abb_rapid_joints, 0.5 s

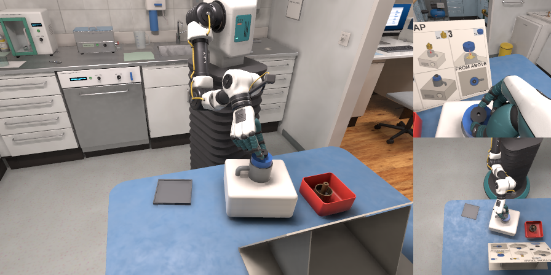R joints 22 14 104 -1 -81 66, 573 -332 190, 44 31 -84, 58 -82 0, 12, tips 15 27 124, 16 66 125, 6 44 69, -10 40 61, -21 40 55. Torso joints 452. Base. Camera 969 -798 623, -69 47 -55, 55 83 2
MoveAbsJ [22.3,14.1,104.0,-1.3,-80.7,65.8], vmax, fine, tool0;
g_MoveTo 12.4;
Set_thumb [15.0,27.2,123.8];
Set_index [15.8,65.6,125.0];
Set_middle [6.4,43.5,68.6];
Set_ring [-9.8,40.5,60.7];
Set_little [-21.0,39.9,55.2];
Set_torso [452.0];
Set_base [0.0,0.0,0.0];

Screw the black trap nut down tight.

MoveAbsJ [24.2,7.1,100.9,-17.5,-83.6,75.7], vmax, fine, tool0;
g_MoveTo 0.4;
Set_thumb [18.8,46.4,118.2];
Set_index [18.1,48.1,119.2];
Set_middle [6.4,43.6,63.3];
Set_ring [-9.7,41.4,57.1];
Set_little [-21.4,41.1,51.4];
Set_base [-0.1,-0.1,0.0];
